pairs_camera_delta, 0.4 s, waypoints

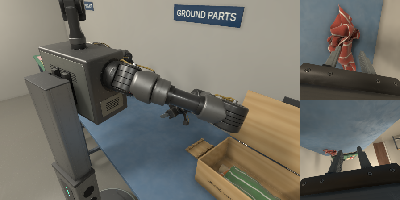R 90 87 1085, -57 32 76, -65 38 -65, 38. L -166 -167 1663, 5 61 79, 84 -45 30, 50. Base. Camera 803, -1 -87 -49

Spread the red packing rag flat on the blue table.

R: position x=+0 y=+22 z=+12 rotation rx=+0.0 ry=+0.1 rz=+0.0 | L: position x=+0 y=+22 z=+12 rotation rx=+0.1 ry=+0.0 rz=+0.0 | base forward=+0 left=+0 turn_left=+0.0
